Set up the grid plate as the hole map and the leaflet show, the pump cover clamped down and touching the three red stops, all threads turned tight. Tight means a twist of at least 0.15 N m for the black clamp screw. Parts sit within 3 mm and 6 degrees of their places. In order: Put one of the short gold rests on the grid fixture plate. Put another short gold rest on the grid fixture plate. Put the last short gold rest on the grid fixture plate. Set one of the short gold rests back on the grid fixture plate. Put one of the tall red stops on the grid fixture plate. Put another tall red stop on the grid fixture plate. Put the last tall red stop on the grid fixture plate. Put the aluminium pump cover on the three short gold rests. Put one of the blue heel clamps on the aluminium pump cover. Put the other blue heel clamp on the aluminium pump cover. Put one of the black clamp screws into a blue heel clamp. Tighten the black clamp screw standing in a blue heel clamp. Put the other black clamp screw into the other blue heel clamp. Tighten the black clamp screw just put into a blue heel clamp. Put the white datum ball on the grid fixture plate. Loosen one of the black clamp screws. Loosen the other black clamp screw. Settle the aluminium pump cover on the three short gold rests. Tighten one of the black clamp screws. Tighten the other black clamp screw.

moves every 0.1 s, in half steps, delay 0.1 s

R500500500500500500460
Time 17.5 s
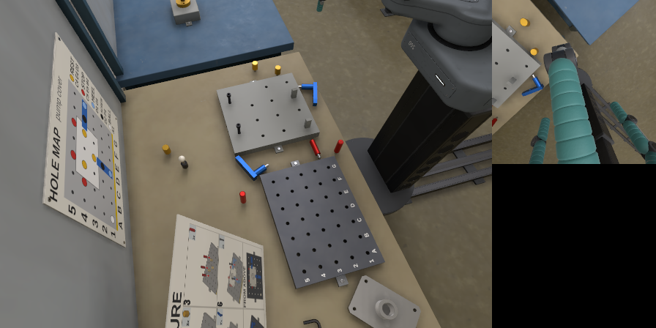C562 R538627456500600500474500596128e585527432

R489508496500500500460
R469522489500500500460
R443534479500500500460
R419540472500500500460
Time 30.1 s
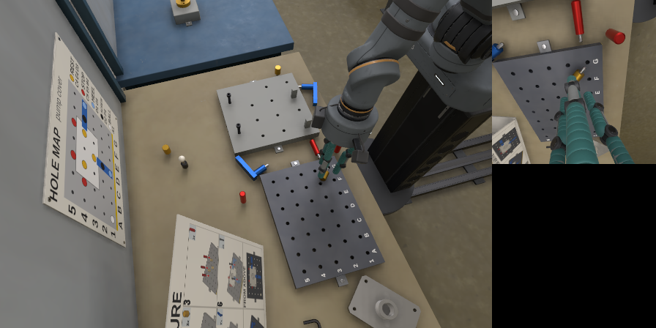C562 R543663335494599489565512575033e573539358

R493506491515474493500
R493506491509484495500
hold
hold
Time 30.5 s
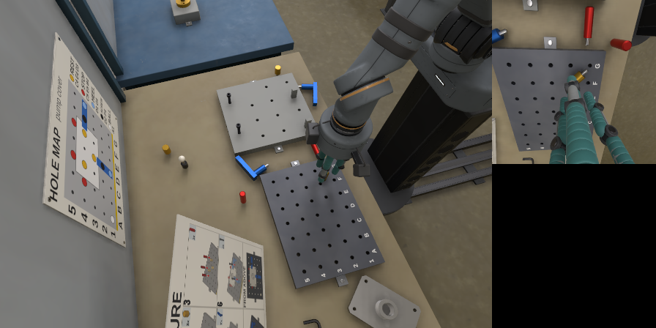C562 R542664334500600500550500586033e570542354

hold
R501500502500492500505
R505500506500458500500
R510500513500422500500
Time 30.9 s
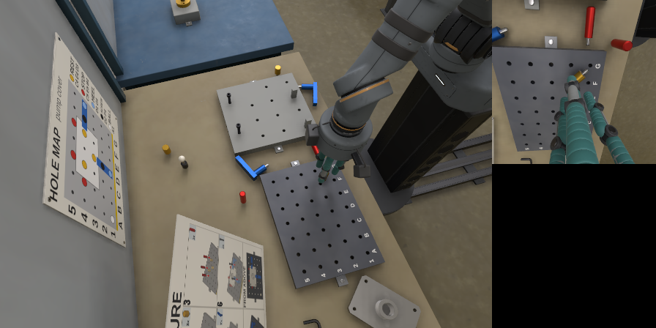C562 R542664334500600500548500588033e570542353

R511498517498404501500
R510498520500402500500
R512500519500410500500
R510504515500424500500
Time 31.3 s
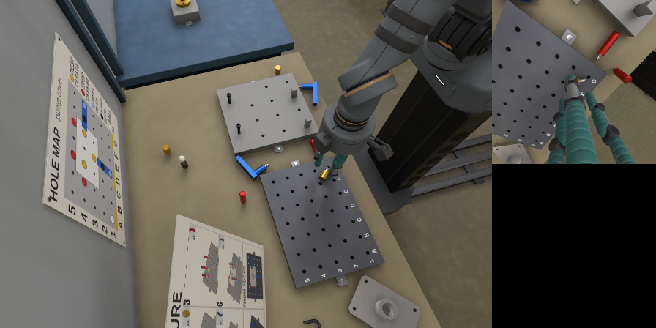C562 R544664337500600500485500599038e570540356

R506504511500456500500
R502502503
hold
hold
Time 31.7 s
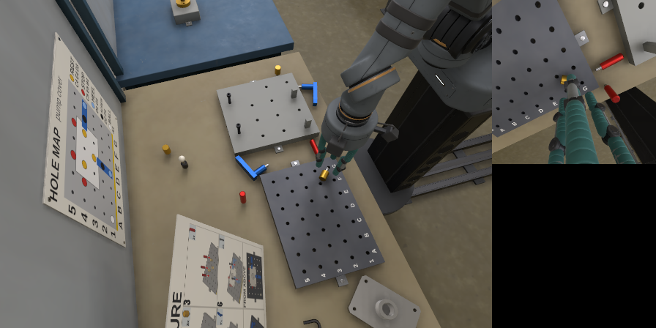C562 R546664339499600500451500587038e569540358

R499518498500500497500
R496534498502498496500
R496542498502498499500
R499540498
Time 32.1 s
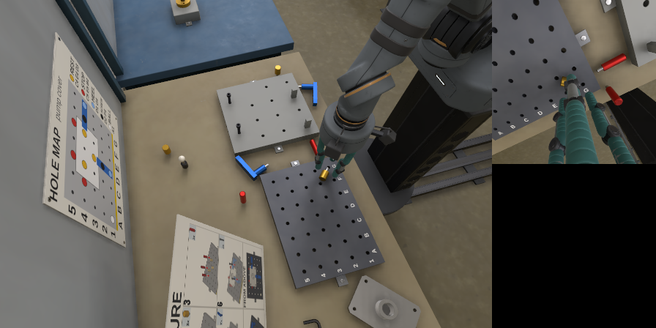C562 R545668339501600500451500587038e566542356

R503530500
R500520500
R500510500
hold
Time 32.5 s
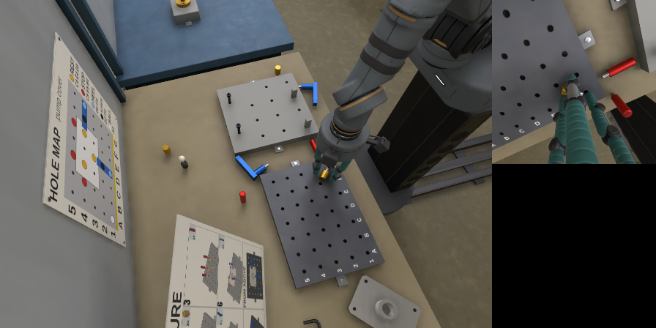C562 R545675339501600501450500587038e562547352

R500500500
hold
R500500500500500500462
hold
